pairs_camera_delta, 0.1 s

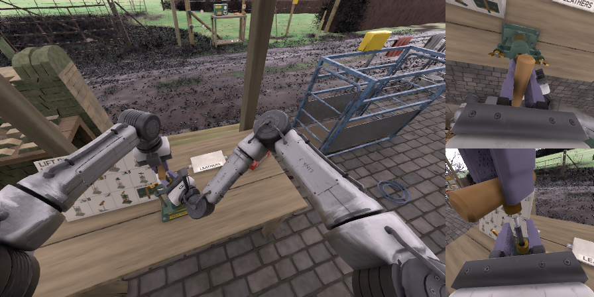R -207 108 575, -79 -45 42, 61 -59 53, 26. L -208 59 522, 1 68 73, 95 -24 21, 22. Base. Camera 1516, 0 -68 -74

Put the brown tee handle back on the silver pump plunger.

R: position x=-2 y=+1 z=+1 rotation rx=+0.0 ry=-0.3 rz=-0.3 | L: position x=-1 y=+4 z=+4 rotation rx=+0.0 ry=+0.3 rz=+0.3 grip=-22 | base forward=+0 left=+0 turn_left=+0.0
